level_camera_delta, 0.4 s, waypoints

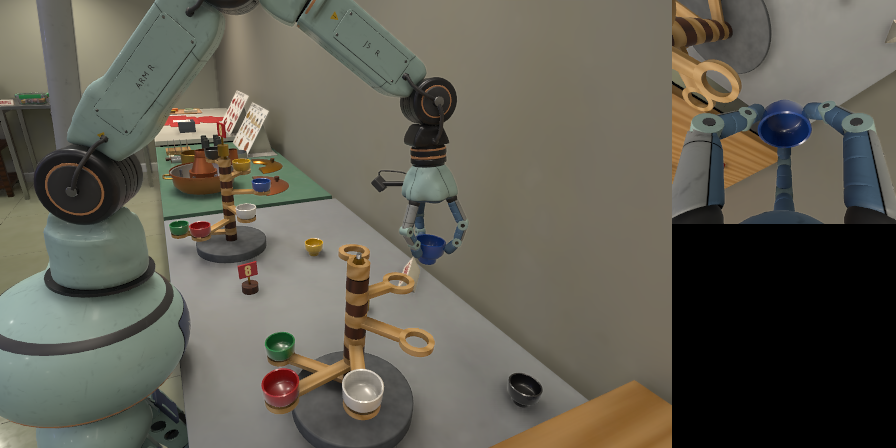R 178 322 646, 11 99 -10, 79 -3 61, 50, tips 0 -33 146, 30 16 146, -28 17 146. Base. Camera 595, 1 40 92, 100 -2 0

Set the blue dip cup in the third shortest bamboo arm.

R504497413501535495485t500510497i487493495m512493496 B500500500
